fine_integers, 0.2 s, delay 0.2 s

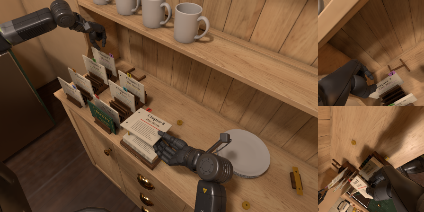R 480 -44 153, -12 99 5, 12 7 -99, 0, tips 16 39 125, 21 56 125, 4 54 125, -13 50 121, -27 51 109. L 567 472 201, 9 2 -100, -97 -21 -9, 5, tips 15 -33 124, 16 -61 126, 7 -44 74, -10 -40 66, -22 -39 59. Base. Camera 219 -300 726, 45 47 -76, 75 -66 3
48001,-4430,15272,-15061,-1823,-75,43,1584,3950,12463,2142,5577,12532,386,5408,12497,-1281,4996,12136,-2741,5141,10925,56734,47236,20096,-23866,19314,-872,474,1503,-3271,12424,1560,-6096,12577,663,-4394,7423,-990,-4017,6568,-2171,-3923,5919,0,0,0

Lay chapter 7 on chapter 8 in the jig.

47800,-4646,14797,-14766,-2177,-431,0,1580,5532,11866,2065,4653,12181,399,5243,12421,-1229,4731,12006,-2734,5176,10925,56727,47092,17276,-23899,19354,-777,523,1517,-3270,12429,1570,-6060,12554,661,-4396,7435,-997,-4016,6560,-2151,-3923,5931,2,8,1
